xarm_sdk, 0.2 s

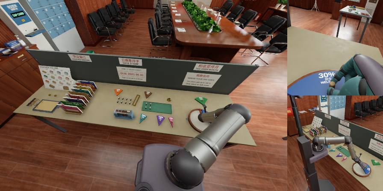R 548 -428 866, 47 -18 -86, -4 -98 18, 0, tips 16 37 124, 16 60 126, 6 45 63, -10 43 56, -22 42 51. Base. Head 8 51. Camera 18 161 1757, 62 9 -78, 14 -99 0
arm.set_servo_cartesian([547.6, -427.7, 866.4, 168.2, -28.2, 3.1])
arm.set_gripper_position(3)
arm.move_thumb(16.3, 37.3, 123.5)
arm.move_index(15.5, 60.0, 126.2)
arm.move_middle(6.4, 45.2, 62.6)
arm.move_ring(-10.0, 43.2, 55.7)
arm.move_little(-22.0, 41.6, 51.2)
base.move(0.0, 0.0, 0.0)
head.move(7.9, 51.0)

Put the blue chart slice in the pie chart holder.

arm.set_servo_cartesian([548.7, -426.1, 855.5, 170.2, -27.0, 3.8])
arm.set_gripper_position(0)
arm.move_thumb(16.7, 46.1, 120.8)
arm.move_index(17.9, 45.2, 121.3)
arm.move_middle(6.4, 45.2, 62.4)
arm.move_ring(-10.1, 43.5, 55.5)
arm.move_little(-21.3, 40.8, 51.3)
